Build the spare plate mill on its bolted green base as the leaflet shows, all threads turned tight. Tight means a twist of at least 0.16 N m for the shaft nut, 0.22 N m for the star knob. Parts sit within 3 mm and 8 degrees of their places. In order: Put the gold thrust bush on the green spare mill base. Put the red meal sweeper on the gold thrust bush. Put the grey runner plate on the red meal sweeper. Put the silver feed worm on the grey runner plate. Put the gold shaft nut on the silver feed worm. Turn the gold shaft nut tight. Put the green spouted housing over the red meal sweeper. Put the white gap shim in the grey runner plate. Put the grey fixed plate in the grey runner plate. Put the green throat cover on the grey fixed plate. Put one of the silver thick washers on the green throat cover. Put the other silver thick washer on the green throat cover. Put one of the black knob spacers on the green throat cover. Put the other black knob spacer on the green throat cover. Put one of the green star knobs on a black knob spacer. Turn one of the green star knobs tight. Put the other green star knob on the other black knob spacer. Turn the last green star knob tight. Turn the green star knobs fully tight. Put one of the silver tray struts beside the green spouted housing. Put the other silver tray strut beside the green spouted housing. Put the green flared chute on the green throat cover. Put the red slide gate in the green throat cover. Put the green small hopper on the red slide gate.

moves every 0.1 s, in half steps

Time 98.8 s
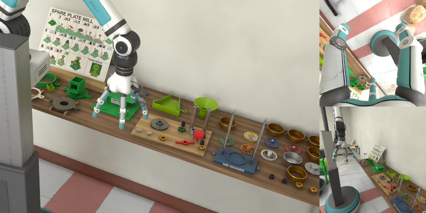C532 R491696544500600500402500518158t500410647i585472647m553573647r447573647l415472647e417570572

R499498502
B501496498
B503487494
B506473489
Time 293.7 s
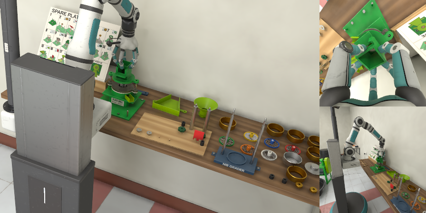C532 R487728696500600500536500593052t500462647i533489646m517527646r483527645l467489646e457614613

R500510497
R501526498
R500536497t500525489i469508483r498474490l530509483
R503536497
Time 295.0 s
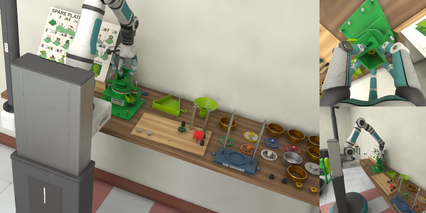C532 R487738696500600500535500594055t500460647i534488647m516529646r483529646l466488647e459616618

R501500498m502500500r499500500
Rt500500499i500500499m502500500r499500500l500500499
Rt500498500i502499500m503502500r498502500l498499500
Rt500495500i506498500m506506500r494506500l494498500
Rt500495500i506498500m507506501r493506501l494498500
R501486496t500498500i504499500l496499500
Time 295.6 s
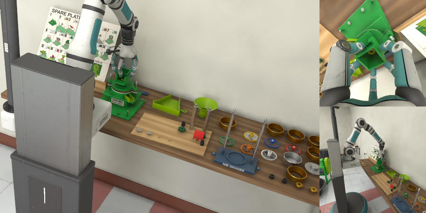C532 R487738696500600500535500594067t500455647i539487647m522533646r478533646l461487647e459616618

R501462496t500501500
R506442487t500503500m501500500
R514438465t500502500m501500500r499500500
R524450439t500502500i497501500m498497500r502497500l503501500
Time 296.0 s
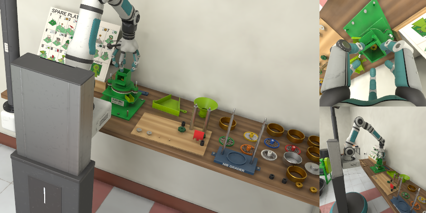C532 R488728693500600500535500594070t500457647i541486647m525535647r475535647l459487647e457613611

R535474414t500505500i494502500m496494500r504494500l507502500
R539502402t500508500i491503500m494491500r506492500l510503500
R539526402t500511500i489504500m493490500r506491500l511504500
R537542408t500511500i489504500m493490500r507490500l511504500
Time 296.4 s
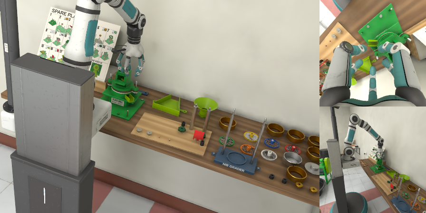C532 R496728674500600500535500594053t500465647i533489647m520527647r480528647l468489647e455609599

R535556414t500510500i495502500m497495500r503495500l505502500
R532564417t500505500i495502500m497496500r503495500l505502500
R533568418t500502499i497501499m498497499r502497499l504501499
R533568418t500507497i487504495m492489495r508489495l513504495
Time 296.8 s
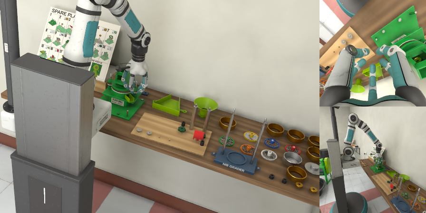C532 R503741656500600500535500594036t500473646i526492647m515521647r485521647l475492647e457609597

R531568418t500502500i498501500m499499500r501499500l501500500
R531568418t500506498i492503497m495493496r505493496l508503496
R532566420t500498502i504499502m503505502r497504502l495499502
R527562428500502500500
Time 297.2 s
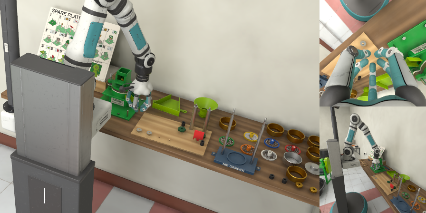C532 R509756639500600500535500594024t500478645i519494644m511515644r489515644l482494644e465611599

R519556450
R511542472m502502501
R505520488
hold
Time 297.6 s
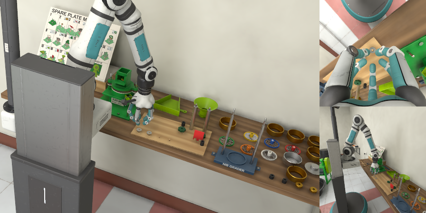C532 R512765632499600500536500593033t500476647i523493646m514520646r486520646l477493646e472614602

R498498499
hold
hold
hold
R499500502
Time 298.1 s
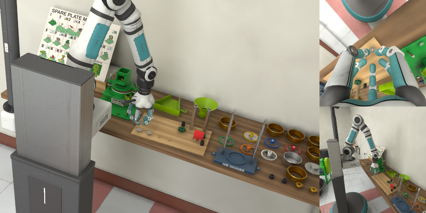C532 R512765632500600500536500593033t500476647i523493646m514520646r486520646l477493646e472614602

hold
hold
hold
R501518498
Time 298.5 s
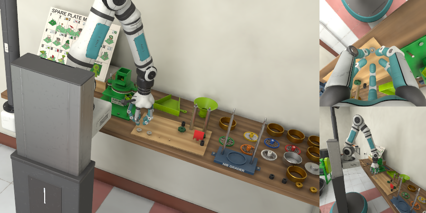C532 R512765632500600500536500593033t500476647i523493646m515520646r486520646l477493646e472614602

R503536497501498498500
R503548497
R501548498
R498540499
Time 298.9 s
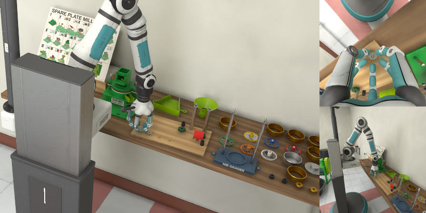C532 R512775632500600500535500594033t500476647i523493646m515520646r486520646l477493646e480618607

R498526499
R500512500
hold
hold
Rt500502499i499500500m499499500r501499500l501500500
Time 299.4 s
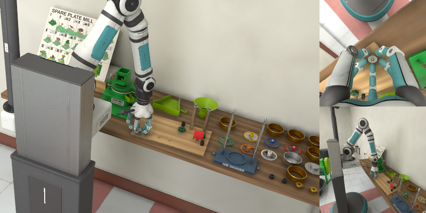C532 R512778632500600500535500594033t500475647i523493646m515520646r486520646l477493646e483620610

Rt500506499i496501500m497496500r503496500l504501500
R500498497t500505500
Rt500504500i496501500m497496500r503496500l505501500
Rt500504500i496501500m497496500r503496500l505501500
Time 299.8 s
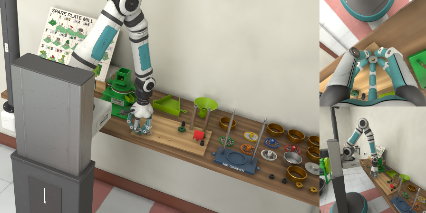C532 R512778632500600501535499594023t500481646i519494646m512516647r488516647l481494647e483620610

Rt500505500i496501500m497496500r503496500l505501500
Rt500499500i496501500m499500500r502498500l505502500
Rt500499500i500501500r500500499l505502500
Rt500504498i497501498m497496497r503496497l503501498
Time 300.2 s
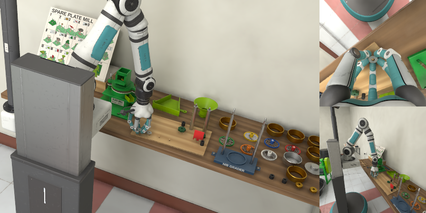C532 R512778632500600501535499594022t500481647i518494647m511516647r489515647l484495648e483620609

Rt500508497i492503496m494491495r506492495l507503495
Rt500508496i491503495m493490495r506491495l508503494
Rm494491495
Rt500507497
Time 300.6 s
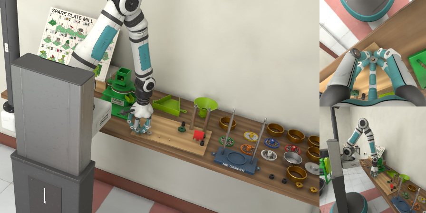C532 R512778632500600500535499594019t500483646i517494646m510515647r490514646l485495646e483620610

Ri491503495
Rr506491495
R500496500t500508496m494490494l508503496
R500480500
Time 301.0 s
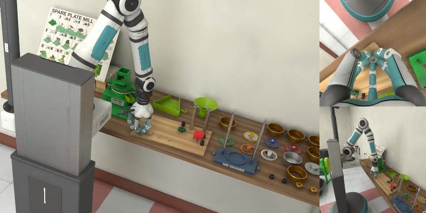C532 R512777632500600500535499594019t500483647i517494646m510514647r490514646l485495646e483620609

R499462502i491504495r507491495
R496454520500496500500t500509496i490504495m493490494r507490494l509504495
R492454543500494503500m493489494
R490450567502490504500t500509495
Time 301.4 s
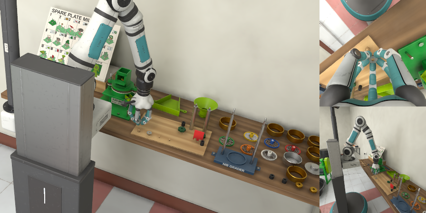C532 R511768639499600501532500595018t500483647i517495646m510515647r490514647l485495646e476616606

R486446583503486505500i489504494m493489493r507489493l510504495
R486444590503486505500
R486442590502486507500t500510495m493488493r508489493
R485442588502486507500
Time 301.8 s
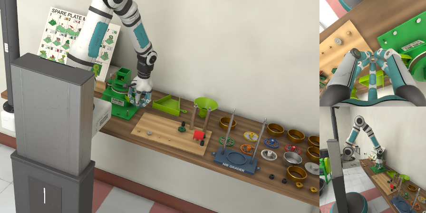C532 R508756658495600502522499598018t500483647i517495646m509514647r490514646l485495646e469614608

R485444588503486505500
R487444589505486504500
R487444589505486507500
R487450586505486507500
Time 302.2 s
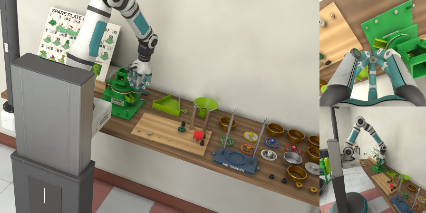C532 R505744677491600503512498599018t500483647i517495646m509514647r490514646l485495646e467615611

R488464582503486505500
R490490557503490503500
R495512530503494503500
R499514510
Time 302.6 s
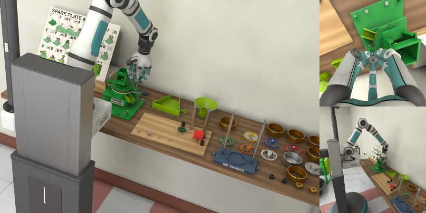C532 R503743688489599504505497600018t500483647i517495646m509515647r490514646l485495646e468618617

hold
hold
Rm494487493r507488493l509505495
hold
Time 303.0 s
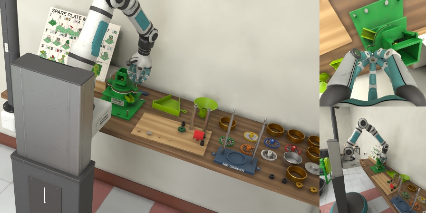C532 R503743689489599504505496600018t500483647i517495646m510514647r490514646l485495646e468618618

hold
hold
R501498496
Rl509503495
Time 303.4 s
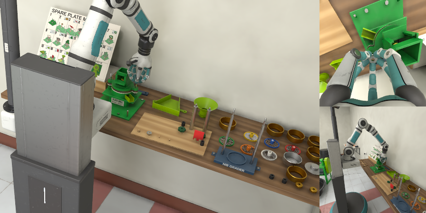C532 R504743688489599504505496600018t500483647i517494646m510514647r490514646l485495646e468618618

hold
hold
R498502496500500503500
R498506496502500504500
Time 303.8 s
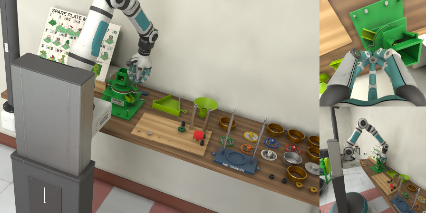C532 R503744688488599505505496600018t500483647i517494646m510514647r490513646l485495646e469618618

R501506496502500504500m492488492
R501504498
R500504500
R500504500l508503496
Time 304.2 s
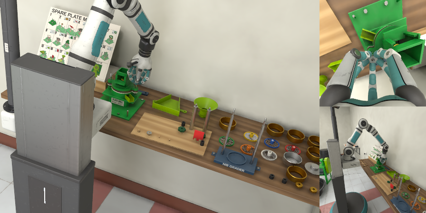C532 R503745688486599505505496600018t500483647i517494646m510514647r490513646l485495646e469619618

R501504498
R500502497
hold
R500500497
Rt499511494r508489493
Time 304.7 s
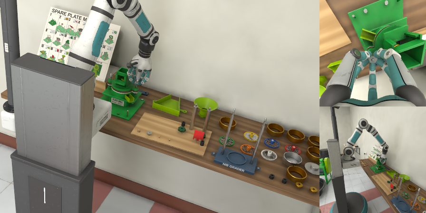C532 R503746688486599505505495600018t500483647i517494646m509514646r490513646l485494647e470619619

hold
hold
R500504497503500505500
R500512497504500511500
R503518497504500511500
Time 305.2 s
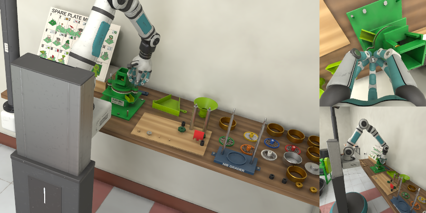C532 R503747688483598507506494600018t500483647i516495646m509514646r490513646l485494647e471620619

R503522497503500508500
R501520498
R500516497502500501500t499509496i492502497m495490495r506491495l506503497
R500508497t500503499i497501499m498497499r502497499l502501499
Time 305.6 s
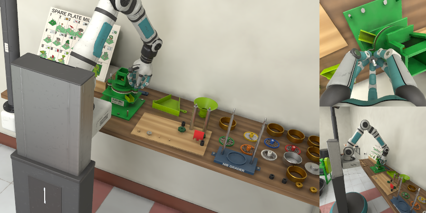C532 R503752688479597508506493600018t500483647i517495646m509514646r490514647l485494647e474622621

Rt500499500i501500500m500501500r500501500l499500500
hold
Rt500499499i501500499m500500499r500500499
Rm501500499r500500499l499500499
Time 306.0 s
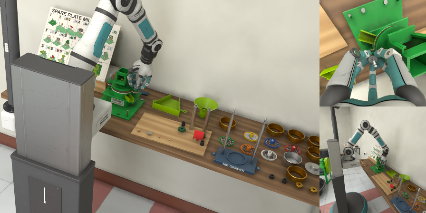C532 R503752688479597508506493600022t500481647i518494646m510516647r489515647l483494647e474622622

Rt500497500i503499500m502502500r498502500l497499500
Rt500497500m502502500r498503500
Ri502499500r498502500
Rr499501500l498499500
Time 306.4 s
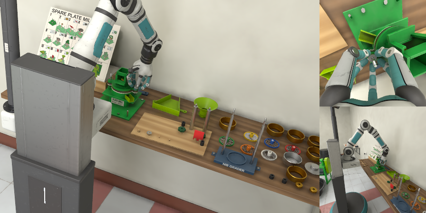C532 R503752688479597508506493600028t500478647i521493646m512518647r487517647l480493647e474622621

Rm501500500
Rl499500500
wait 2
R507478495
R514456493
R512432495
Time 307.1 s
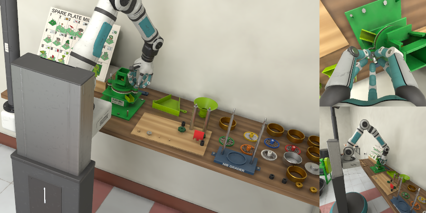C532 R505748688479597508506493600028t500478647i521493646m513518647r487518647l479493647e473620619

R505420497
R502420494
R503434487t500498500i502499501m501501500r499502500l498500500
R511466462497500497500t500497500i503499501m502502500r499503500l497499500
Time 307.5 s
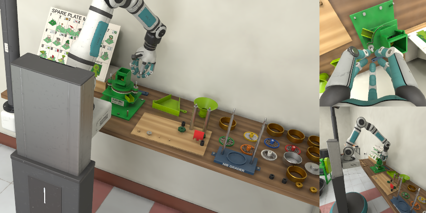C532 R506732687479597509506492600028t500477647i521493646m513518647r487518647l479493647e468616612

R519500438497500495500
R525528419497500492500
R527542410498500490500i501500500m501501500
R529550408496500489500
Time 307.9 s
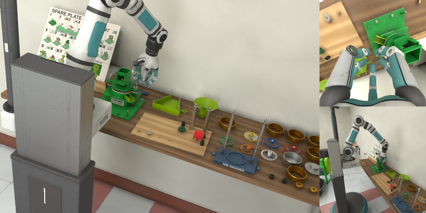C532 R511736671485599507505494600033t500475647i523492647m514520647r486520647l477492647e467613606

R530550407495500490500
R529550408495500490500
R527550407496500489500
R527550407496500489500
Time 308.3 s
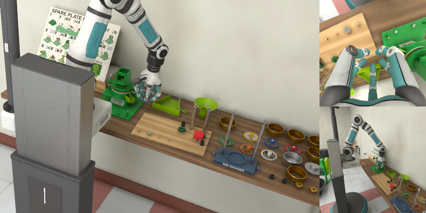C532 R517748652491600504505496600034t500475647i524492647m515520647r486520647l476492647e469613602

R529550408495500490500
R527550410495500490500
R526550414495500490500
R518548439497500492500
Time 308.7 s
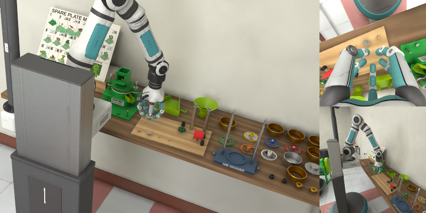C532 R523758633498600501505499600034t500475647i524492647m515520647r486520647l476492647e474614599

R510544467
R503528487
hold
hold
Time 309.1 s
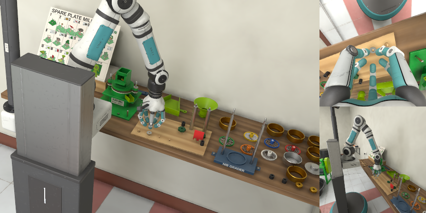C532 R524765628500600500505500600034t500475647i524492647m515520647r486520647l476492647e478615601

hold
hold
hold
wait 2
R500518500
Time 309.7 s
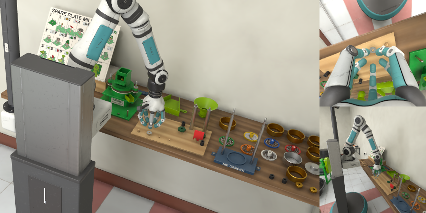C532 R524765628500600500505500600034t500475647i524492647m515520647r486520647l476492647e478615601

R499536502498500499500
R499548502
R500548500
R498540499
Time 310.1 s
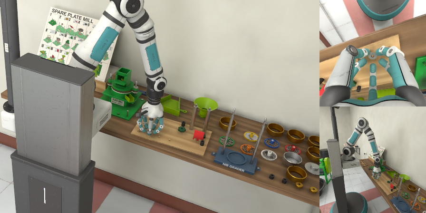C532 R524775628500600499505501600034t500475647i524492647m515520647r486520647l476492647e485620605

R498526499
R498512499501500498500
hold
hold
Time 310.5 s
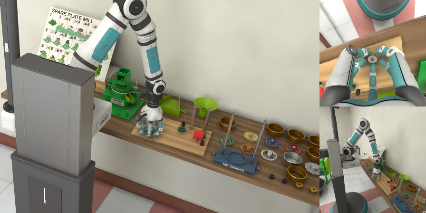C532 R524778629501600500505500600034t500475647i524492647m515520647r486520647l476492647e488622607

Rt500502500i498501500m499498500r501498500l502501500
Rt500505500i495502500m497496500r503495500l505502500
Ri495502500
Rt500505500i494502500m496496500r503495500l505502500
Rt500505500i494502500m496495500r503495500l506502500
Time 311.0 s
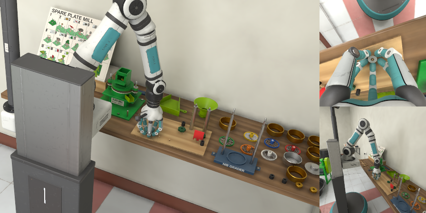C532 R524778629501600500505500600024t500480647i519494647m512516647r489516647l481494647e488622607

Rt500505500i494502500r503495500l506502500
Rt500501500i498500499m499499499r504495499l501500499
Rt500503498i494502497m497495497r503496497l506502497
Rt500506496i489503494m494491494r506492494l510503494
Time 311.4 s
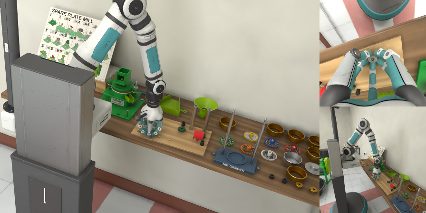C532 R524778628501600500505500600019t500482647i517495648m511515647r490513648l482494647e488622607

Rt500510495i485504492m492489493r508490492l514505492
Rt500509495
Rl513504493
Ri486504492r507491494
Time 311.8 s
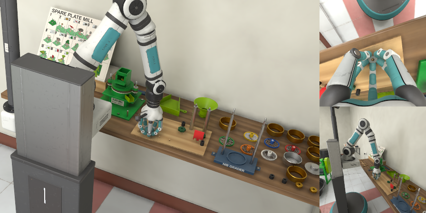C532 R524778629501600500505500600018t500483646i517495647m511514647r491513646l484495647e488622607

Rt500508496
hold
R500496497
R500476497
